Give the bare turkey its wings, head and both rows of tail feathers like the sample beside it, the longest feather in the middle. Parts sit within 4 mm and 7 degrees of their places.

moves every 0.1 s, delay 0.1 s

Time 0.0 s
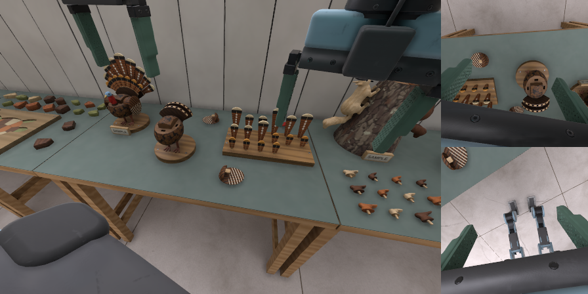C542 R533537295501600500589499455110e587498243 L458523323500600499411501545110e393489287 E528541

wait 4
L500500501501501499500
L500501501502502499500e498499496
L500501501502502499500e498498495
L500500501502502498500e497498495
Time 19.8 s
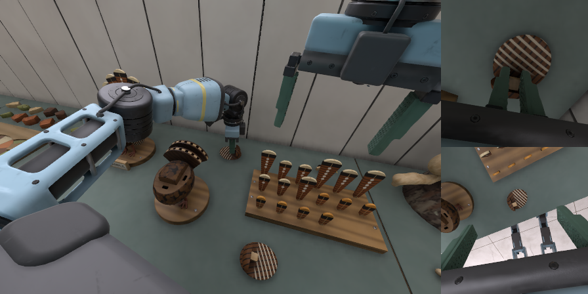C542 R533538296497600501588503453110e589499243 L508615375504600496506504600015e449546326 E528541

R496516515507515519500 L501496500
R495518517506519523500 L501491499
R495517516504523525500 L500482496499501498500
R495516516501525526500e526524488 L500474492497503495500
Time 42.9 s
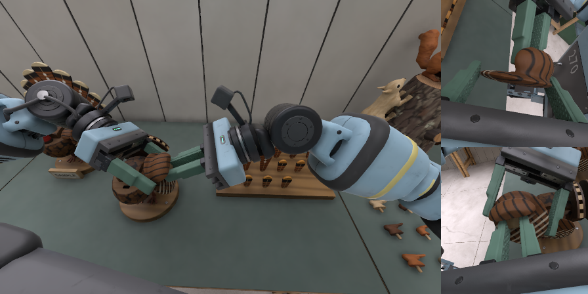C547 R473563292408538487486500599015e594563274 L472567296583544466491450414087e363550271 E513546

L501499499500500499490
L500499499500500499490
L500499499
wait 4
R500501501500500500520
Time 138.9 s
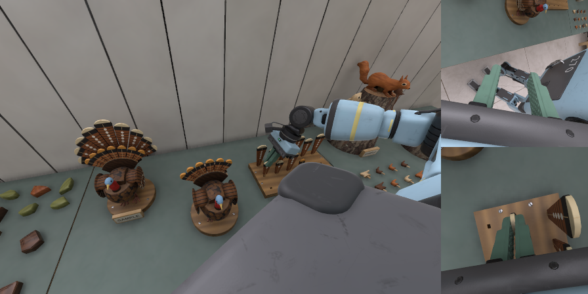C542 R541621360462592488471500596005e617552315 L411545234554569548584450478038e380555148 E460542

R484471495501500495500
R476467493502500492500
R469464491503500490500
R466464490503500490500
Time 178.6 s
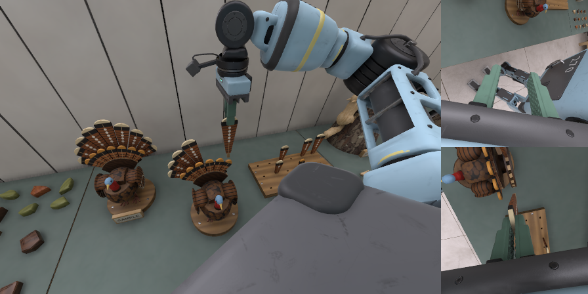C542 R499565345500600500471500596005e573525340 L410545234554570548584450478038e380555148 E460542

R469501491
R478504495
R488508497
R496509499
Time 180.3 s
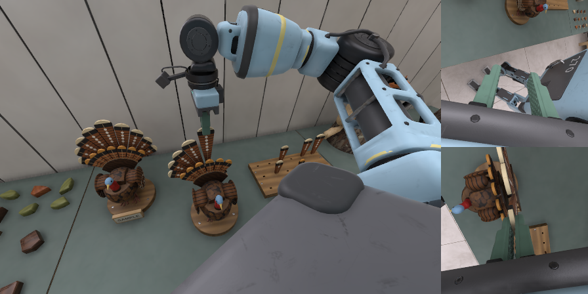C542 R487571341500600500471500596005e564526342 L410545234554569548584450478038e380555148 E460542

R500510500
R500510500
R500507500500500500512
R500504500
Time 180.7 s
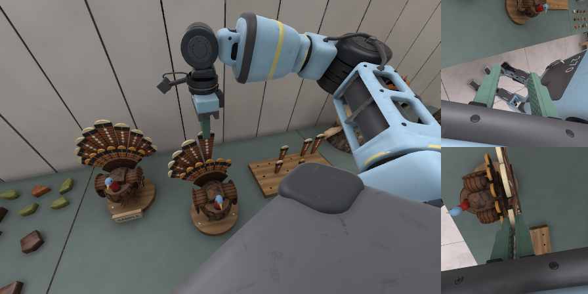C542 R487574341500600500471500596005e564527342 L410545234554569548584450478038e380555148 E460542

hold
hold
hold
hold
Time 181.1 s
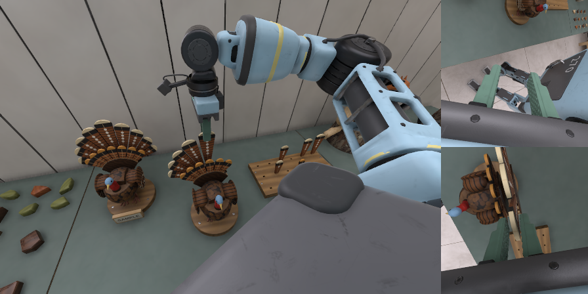C542 R487575341500600500471500596017e564528343 L410545234554569548584450478038e380555148 E460542

R500494500e500494499
R500488500
R502485501
R506486502500500500504
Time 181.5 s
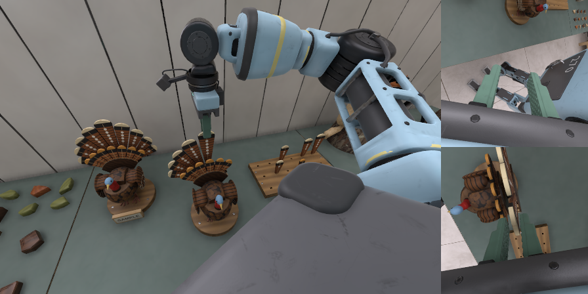C542 R488570341500600500471500596017e564525342 L411545234554569548584450478038e380555148 E460542

R517495505
R528505509500500500508
R538515512
R544522514
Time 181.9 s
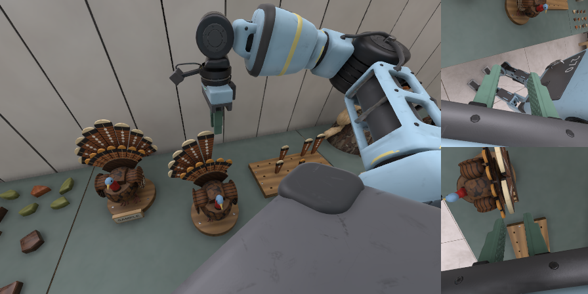C542 R498572345500600500471500596026e575529340 L411545234554569548584450478038e380555148 E460542

R547526515e544518488
R546527514
R545527514
R546527514
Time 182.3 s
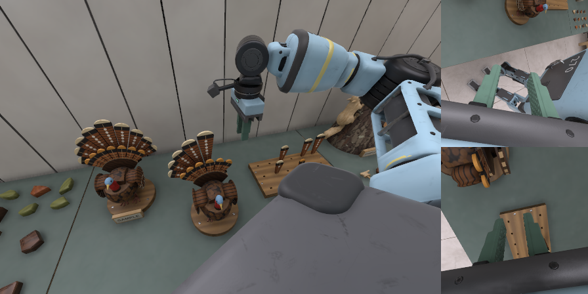C542 R518583351500600500471500596026e593538334 L411545234554569548584450478038e380555148 E460542

R546527514
R545527514
R545527514
R546527514
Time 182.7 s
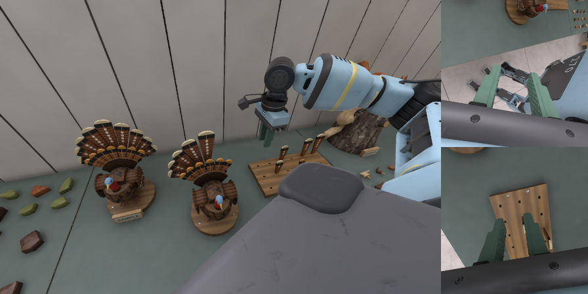C542 R535593357500600500471500596026e604544327 L411545234554569548584450478038e380555148 E460542

R545527514
R546527514
R546527514
R546527514e514508480
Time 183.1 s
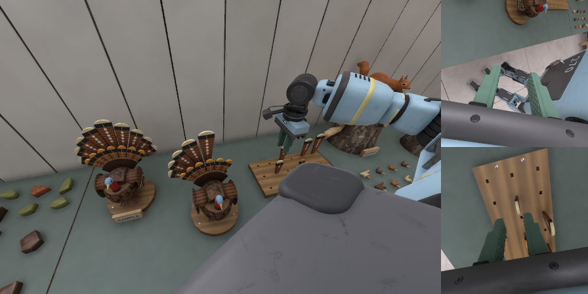C542 R558607364500600500471500596026e617550315 L411545234554569548584450478038e380555148 E460542

R544527514e511508483
R543528514e508506486
R539527512e507504490
R532526509e504503494 Le501498499
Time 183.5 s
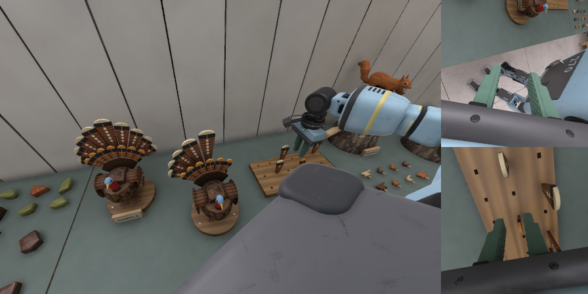C542 R574617369500600499471500596026e621551309 L411544234554569548584450478038e380555148 E460542

R522525506
R512523505
R505522501
R500515501
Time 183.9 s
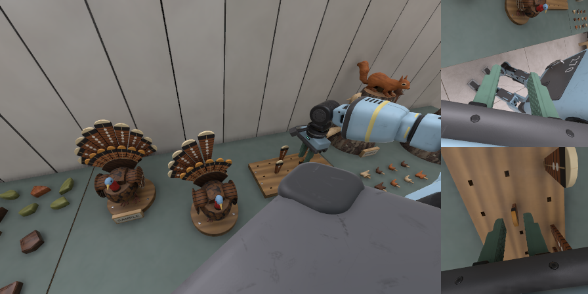C542 R582628372500600500471500596026e622552309 L411545234554569548584450478038e380555148 E460542

R500509500
R500504500
hold
hold
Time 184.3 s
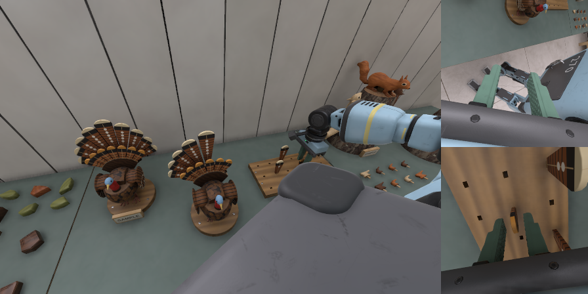C542 R583632372500600500471500596026e621552310 L411545234554569548584450478038e380555148 E460542

hold
R500500500500500500474
hold
hold
hold
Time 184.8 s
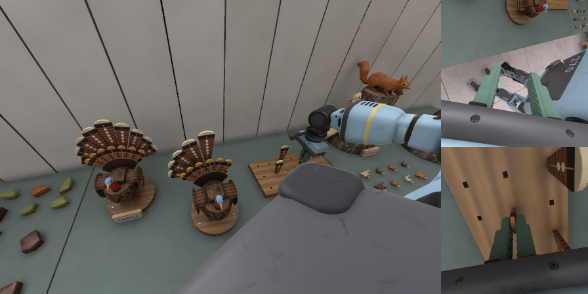C542 R583632372500600500471500596005e621552310 L411545234554569548584450478038e380555148 E460542

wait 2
R500496500
R500491500
R498485499
R495481496500501501500
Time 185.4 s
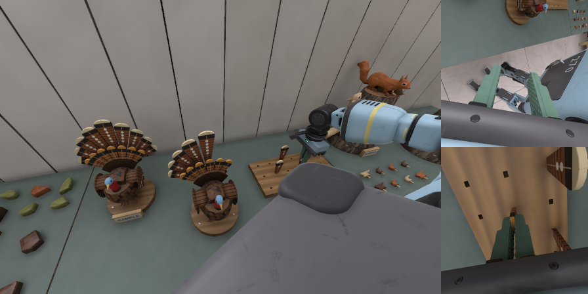C542 R582629372500600500471500596005e621552309 L411545234554569548584450478038e380555148 E460542

R488480490499500505500
R479480483497500508500e505504490
R474482480497500510500e505506490
R476486481497500509500e505505491
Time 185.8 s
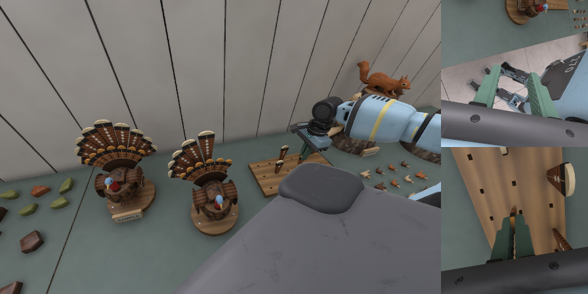C542 R576620367492600497471500596005e624553305 L411545234554569548584450478038e380555148 E460542

R480490484497500508500e503503493
R484493488498500506500
R481493486498500507500
R473489481497500510500
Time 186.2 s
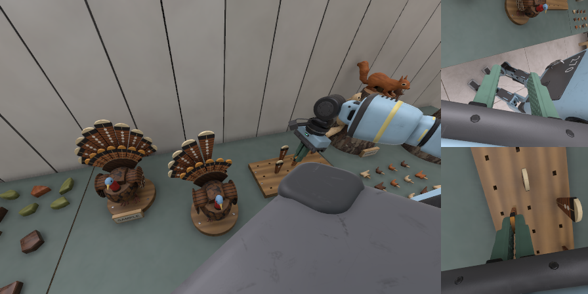C542 R567617360481598494471500596005e625555302 L410545234554569548584450478038e380555148 E460542

R464484478496500513500
R456481476496500516500e500506497
R452480477495500517500e499507500
R453480481495500516500
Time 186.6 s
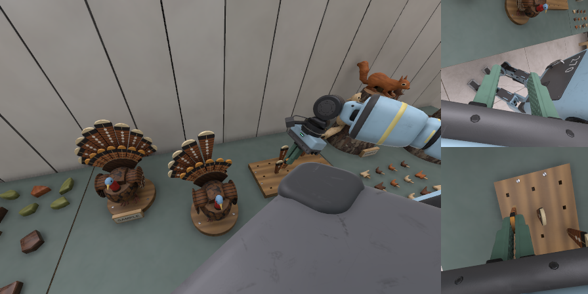C542 R554610352465593489471500596005e626556301 L411545234554569548584450478038e380555148 E460542

R458482487496499515500
R465486491497499512500
R473488494497500509500
R480491496498500507500
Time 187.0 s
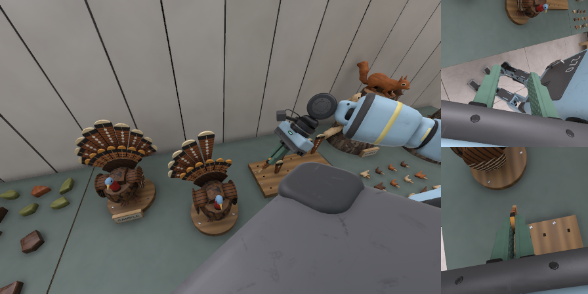C542 R536603345446583483471500596005e624556304 L410545234554569548584450478038e380555148 E460542

R479492497498500507500
R473490496498500509500
R467489495497500510500
R465491494497500510500e491497514
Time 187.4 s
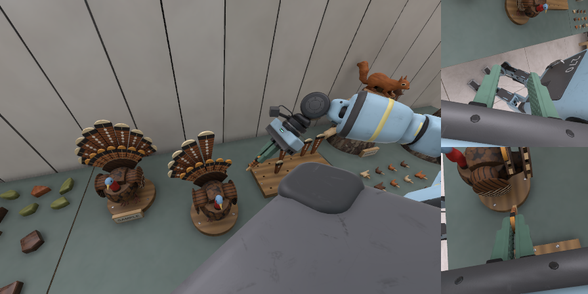C542 R525599343437575480471500596005e622555308 L410545234554570548584450478038e380555148 E460542

R470496495498500508500e491498513
R479502496499500505500
R488504497
R495503498
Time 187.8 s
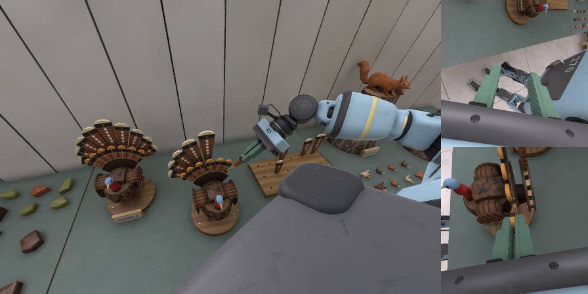C542 R513597340429567478471500596005e618553313 L411545234554570548584450478038e380555148 E460542

hold
R500501500
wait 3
R499501499
R497502499
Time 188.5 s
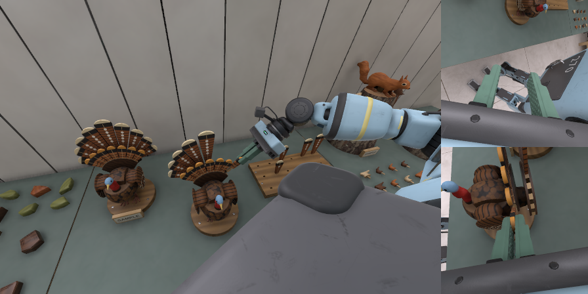C542 R512598340429567478471500596005e618553314 L411545234554569548584450478038e380555148 E460542

R497503499
R497503499
R496503499
R496502499
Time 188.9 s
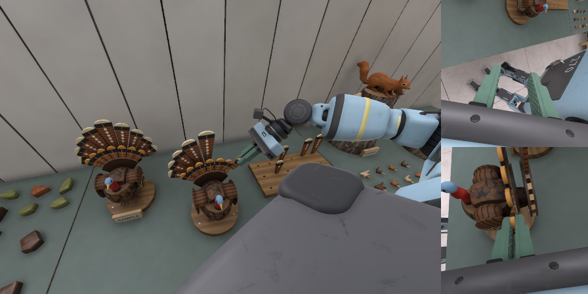C542 R511599339429567478471500596005e617552315 L411545234554569548584450478038e380555148 E460542

hold
hold
R501499500
R504496501
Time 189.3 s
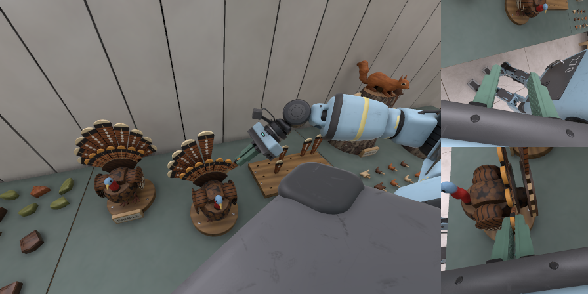C542 R510599339429567478471501596005e617552315 L411545234554570548584450478038e380555148 E460542

hold
R501499500
hold
hold
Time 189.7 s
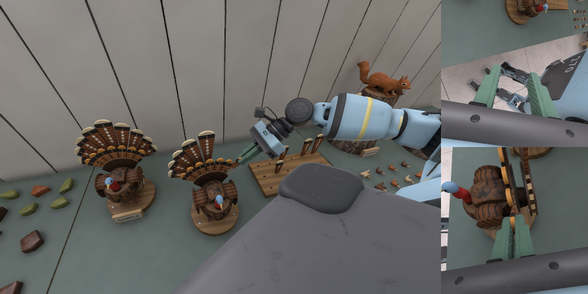C542 R511598340429567478471500596005e618552314 L411545234554569548584450478038e380555148 E460542

hold
R498501500
R497502499
R496504499
R495504499
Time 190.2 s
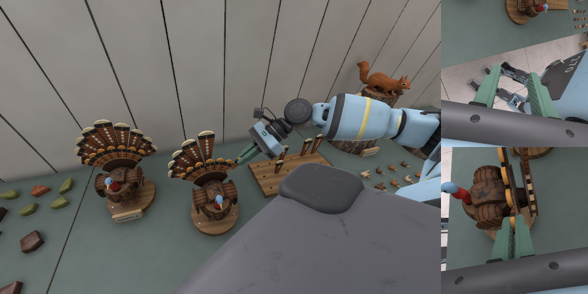C542 R511599339429567478471500596005e617552315 L411545234554569548584450478038e380555148 E460542

R497503499
hold
hold
hold
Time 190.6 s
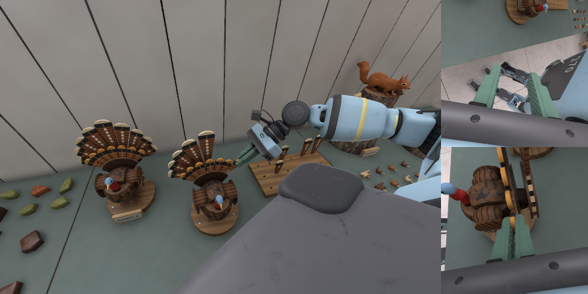C542 R509600339429567478471500596005e616552316 L411545234554569548584450478038e380555148 E460542

R496503499
R493506498
R493507498
R495505499500500500512
R497502499
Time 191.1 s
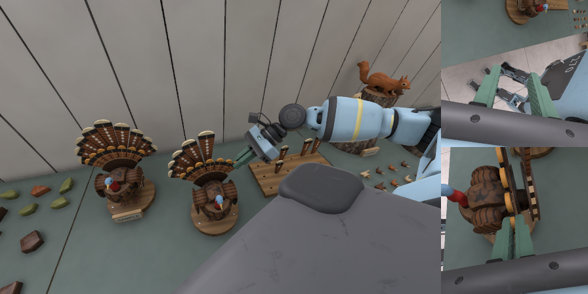C542 R507602338429567478471500596005e615551317 L411545234554569548584450478038e380555148 E460542

hold
R500500500
hold
hold
R504496501
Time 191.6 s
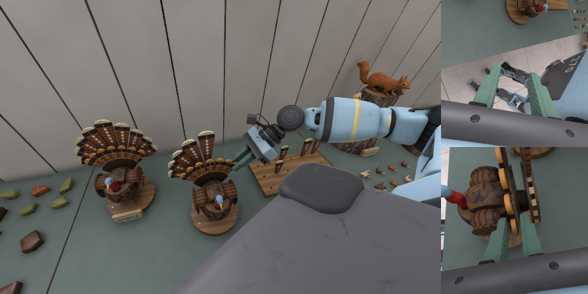C542 R507602338429567478471500596017e614551318 L411545234554569548584450478038e380555148 E460542

R510492503
R517489506500500499500
R524489510501500497508
R535493517501500494500
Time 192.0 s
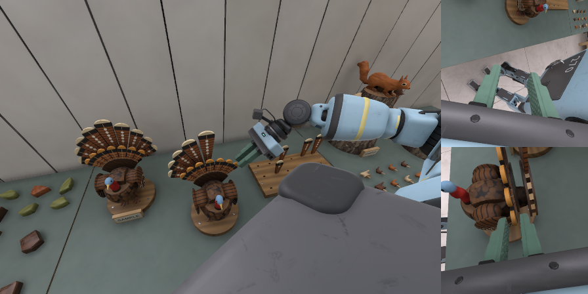C542 R514598341430568478471500596022e618552314 L411545234554569548584450478038e380555148 E460542

R543498522502500491504e509508486
R547502525503500489500e507508489
R548504527503500489500
R549505528503500488500
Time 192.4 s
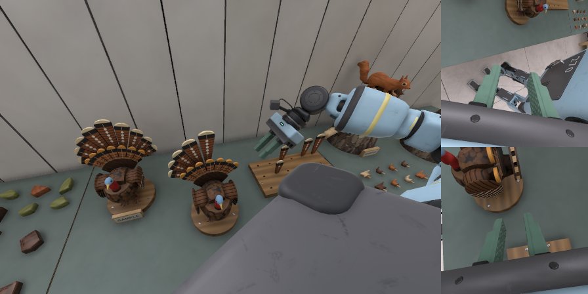C542 R533598352441578482471501596026e622555308 L411545234554569548584450478038e380555148 E460542

R548507528504500487500
R548507528504500487500
R549506528503500487500e498499502
R549506528504500487500e498500503
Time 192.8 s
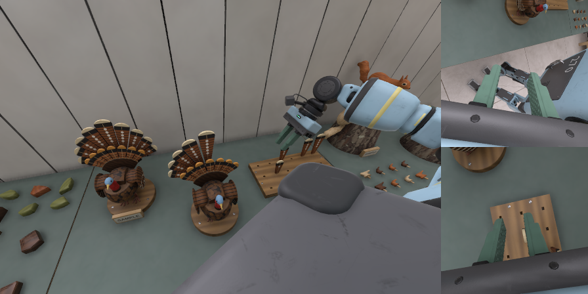C542 R554600364456589486471501596026e622554308 L411545234554569548584450478038e380555148 E460542

R549506528504500487500e497498505
R548506528504500487500e496496507
R548505529504500487500e495495508
R549506529504500487500e493496510
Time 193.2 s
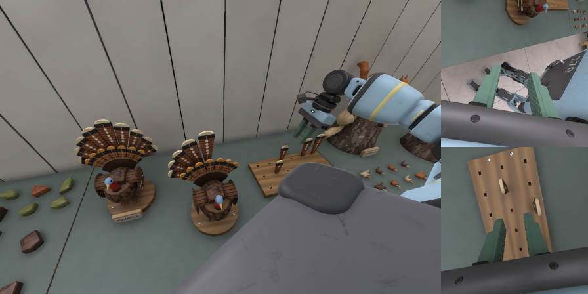C542 R575603377473596492471500596026e620553310 L411545234554569548584450478038e380555148 E460542

R549506529504500487500
R547507528504500487500
R545508526503500487500
R539509523503500489500
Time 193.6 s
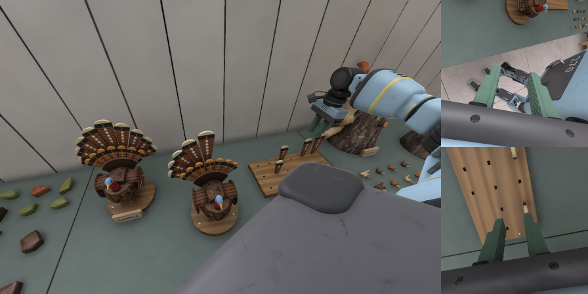C542 R595606389491599496471501596026e617551315 L411545234554569548584450478038e380555148 E460542

R531511519503500491500
R521515513502500494500
R511517508502499497500
R504516504
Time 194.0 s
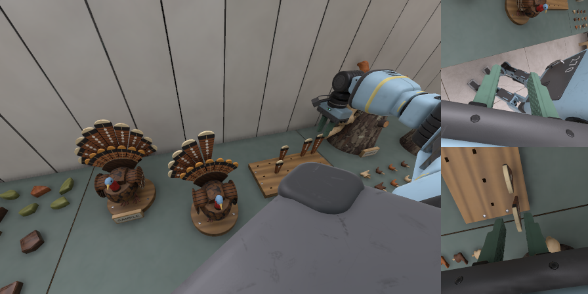C542 R604611394499600499471501596026e614549318 L411545234554569548584450478038e380555148 E460542

R501515501501500499500
R500509500
R500504500
hold
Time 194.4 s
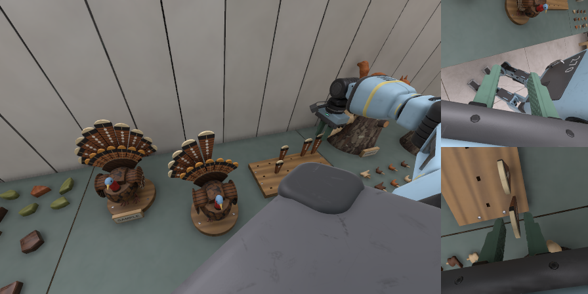C542 R605616395500600500471500596026e614550319 L411545234554569548584450478038e380555148 E460542

hold
hold
R500500500500500500474
hold
hold
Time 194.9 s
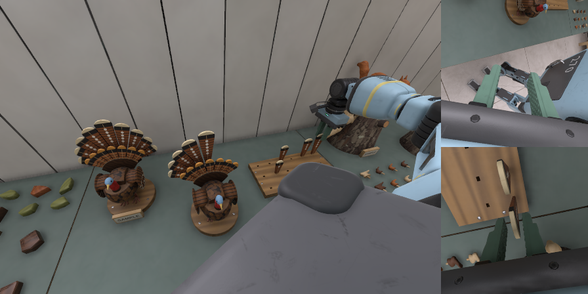C542 R605616395500600500471500596015e614550319 L411545234554569548584450478038e380555148 E460542

hold
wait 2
R500497500
R500491500
R499486499
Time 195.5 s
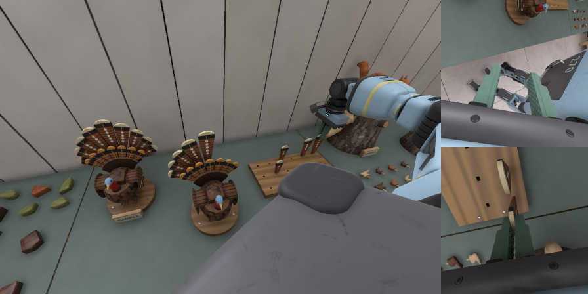C542 R605615395500600500471500596005e614549319 L411545234554569548584450478038e380555148 E460542

R496482496
R490480489499500501500
R481478479499500502500
R473477471499500503500e513509480
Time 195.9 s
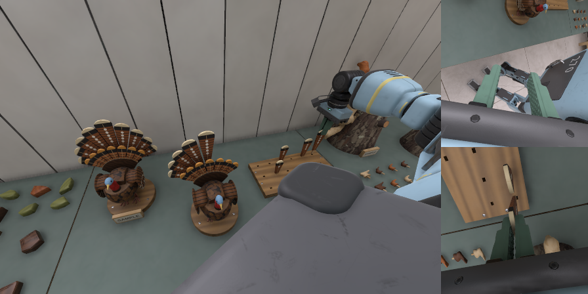C542 R602607391499600500471500596005e618550314 L411545234554569548584450478038e380555148 E460542

R469478466499500503500e514511480
R466479463498500503500e512509482
R465480462498500503500e509507485
R464480462498500503500e507506488
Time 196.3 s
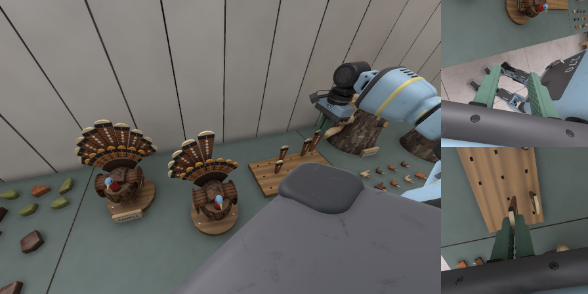C542 R590598379496600499471500596005e622553308 L411545234554569548584450478038e380555148 E460542

R464479463498500504500e505505491
R463480464498500504500e503502495
R460479467498500504500
R458479471498500504500
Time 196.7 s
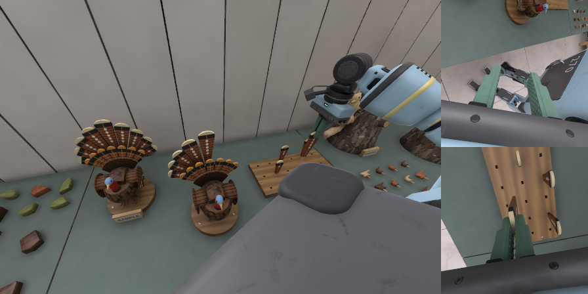C542 R573588361491600497471500596005e624555304 L411545234554570548584450478038e380555148 E460542

R455478475498500504500
R453478479498499504500
R451477483499499504500
R450477488499500504500
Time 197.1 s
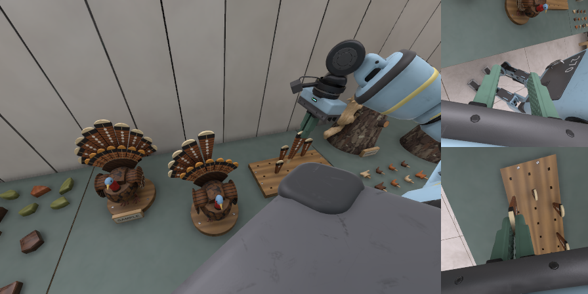C542 R554579350486599495471500596005e620551311 L411545234554570548584450478038e380555148 E460542

R450477492498500504500
R449478496498500504500
R449478499499500504500
R449479500499500504500e468478526
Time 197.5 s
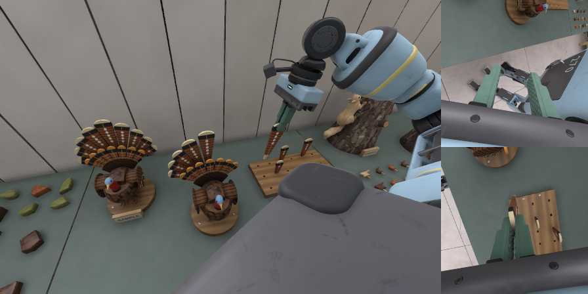C542 R535570347481598494471501596005e611544321 L411545234554570548584450478038e380555148 E460542

R448482499499500504500e467476524 Le501497497
R450490499499500504500e468479520
R455500499499500503500e472486516
R464509499500500503500
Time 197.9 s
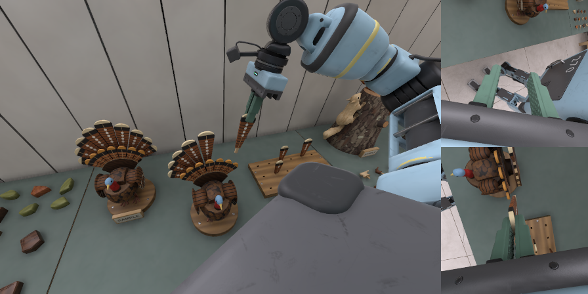C542 R513563346476597492471501596005e597535332 L410545234554570548584450478038e380555148 E460542

R474519499
R483522498
R490519498500500501500
R495513499
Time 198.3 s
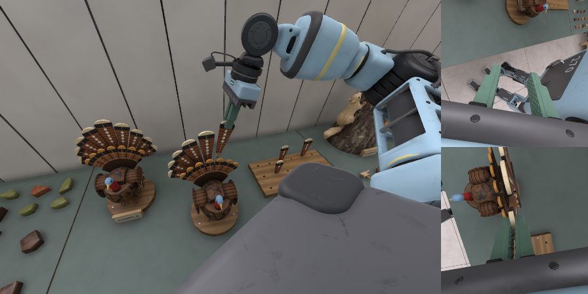C542 R500571345474596492471501596005e589534336 L411545234554570548584450478038e380555148 E460542

R499506500
R500502500
hold
hold
